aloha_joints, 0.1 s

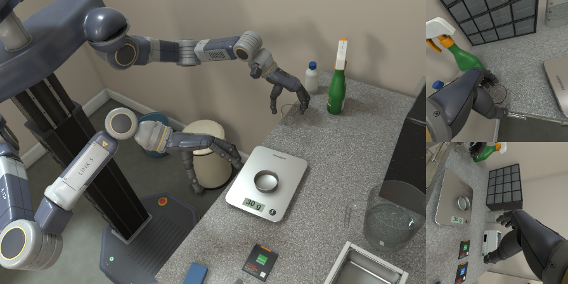R joints 14 82 -73 98 39 -72 6, 551 56 1116, 61 -17 -77, 43 89 14, 90, tips 15 -5 125, 21 99 126, 3 99 125, -12 99 122, -27 96 107. L joints 80 56 -67 93 48 -72 34, 516 441 966, 12 -22 -97, -87 -50 0, 68, tips 15 -5 124, 21 -88 125, 4 -89 125, -12 -89 122, -27 -88 109. Torso joints 601. Camera 919 -249 1767, -50 44 -75, 78 60 -17
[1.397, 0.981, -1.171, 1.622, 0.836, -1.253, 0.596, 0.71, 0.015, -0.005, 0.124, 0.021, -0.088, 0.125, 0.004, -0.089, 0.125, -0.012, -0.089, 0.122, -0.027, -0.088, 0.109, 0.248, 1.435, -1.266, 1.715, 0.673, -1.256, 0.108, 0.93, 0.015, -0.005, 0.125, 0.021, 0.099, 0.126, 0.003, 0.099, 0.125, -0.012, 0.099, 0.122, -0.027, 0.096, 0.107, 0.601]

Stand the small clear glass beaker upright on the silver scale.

[1.397, 0.958, -1.183, 1.616, 0.814, -1.233, 0.593, 0.62, 0.015, -0.009, 0.124, 0.021, -0.083, 0.125, 0.004, -0.083, 0.125, -0.012, -0.083, 0.122, -0.028, -0.086, 0.109, 0.248, 1.435, -1.267, 1.715, 0.673, -1.257, 0.109, 0.93, 0.015, -0.005, 0.124, 0.021, 0.099, 0.126, 0.004, 0.099, 0.125, -0.012, 0.099, 0.122, -0.028, 0.098, 0.105, 0.601]
